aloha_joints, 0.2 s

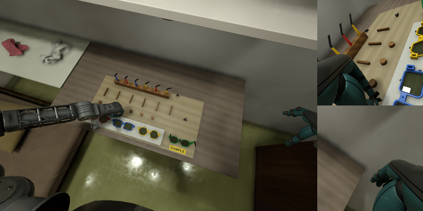R joints 72 98 -77 128 -113 54 -142, 449 -409 341, 0 0 -100, 100 0 0, 96, tips 15 -12 123, 21 106 124, 4 106 125, -13 107 122. L joints 32 80 -81 115 46 -15 15, 367 309 68, 0 -2 -100, -77 64 -1, 0, tips 15 -36 124, 16 -58 126, 6 -45 64, -10 -42 57. Torso joints 463. Base. Head 17 69. Camera 213 17 821, 35 11 -93, 30 -96 0
[0.565, 1.404, -1.408, 2.006, 0.808, -0.269, 0.263, 0.00, 0.015, -0.036, 0.124, 0.016, -0.058, 0.126, 0.006, -0.045, 0.064, -0.010, -0.042, 0.057, 1.264, 1.713, -1.347, 2.234, -1.969, 0.939, -2.474, 1.00, 0.015, -0.012, 0.123, 0.021, 0.106, 0.124, 0.004, 0.106, 0.125, -0.013, 0.107, 0.122, 0.463, 0.000, 0.000, 0.000, 0.301, 1.201]

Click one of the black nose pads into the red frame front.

[0.694, 1.432, -1.542, 1.965, 1.282, -0.219, -0.269, 0.00, 0.016, -0.043, 0.122, 0.017, -0.052, 0.124, 0.006, -0.045, 0.064, -0.010, -0.042, 0.058, 1.264, 1.713, -1.347, 2.234, -1.970, 0.940, -2.474, 1.00, 0.015, -0.012, 0.123, 0.021, 0.106, 0.124, 0.004, 0.106, 0.125, -0.013, 0.107, 0.122, 0.463, 0.000, 0.000, 0.000, 0.301, 1.201]
